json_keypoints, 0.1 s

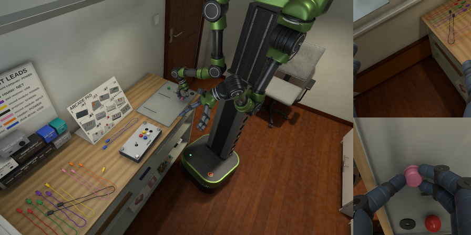R 122 -361 50, -1 0 -100, 32 -95 0, 14, tips 0 -16 145, 12 16 146, -12 15 147. L 597 166 522, 85 5 -53, -16 -93 -34, 126, tips 0 75 145, 12 -75 147, -12 -74 146. Base. Camera 1092 574 1184, -49 -50 -72, -76 65 7
{"right": {"points": [123.7, -360.1, 170.0, 117.0, -344.5, 50.0, 127.7, -376.5, 50.0], "thumb": [0.0, -15.5, 144.7], "index": [11.5, 15.7, 146.2], "middle": [-11.5, 15.0, 146.8]}, "left": {"points": [494.8, 159.9, 585.1, 585.3, 98.0, 497.3, 608.2, 233.5, 546.9], "thumb": [0.0, 75.1, 145.3], "index": [11.5, -74.5, 146.6], "middle": [-11.5, -74.3, 146.1]}, "base": [0.0, 0.0, 0.000]}

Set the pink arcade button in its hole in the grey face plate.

{"right": {"points": [202.0, -362.0, 174.5, 198.9, -352.1, 54.6, 204.7, -371.2, 54.5], "thumb": [0.0, -5.7, 141.0], "index": [11.5, 7.7, 143.3], "middle": [-11.5, 5.2, 142.9]}, "left": {"points": [494.9, 159.8, 585.0, 585.4, 97.8, 497.3, 608.3, 233.4, 546.8], "thumb": [0.0, 74.5, 145.2], "index": [11.5, -74.4, 146.7], "middle": [-11.5, -74.3, 146.2]}}
